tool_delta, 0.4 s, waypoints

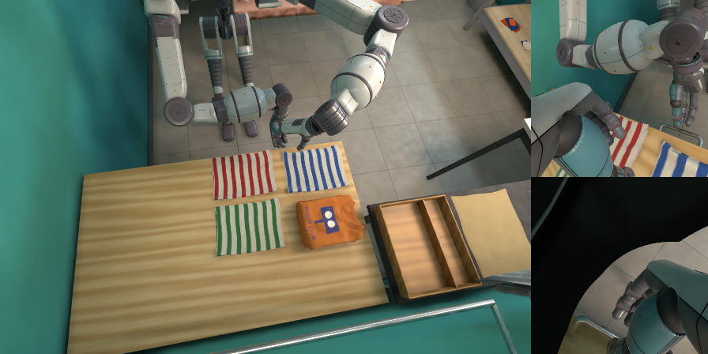R 95 1100 570, 13 53 -84, -9 85 52, 28, tips 21 34 153, 30 82 155, 6 82 155. L 132 851 441, 3 98 -17, 90 -11 -43, 44, tips 21 -26 153, 30 -90 155, 6 -90 155. Base. Camera 1814, 3 94 33, 100 -3 0

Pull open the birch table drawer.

R500500535500500500501t500500501i500500500m500500500 L500500500500500500501t500500500i500501500m500500500 B500500500
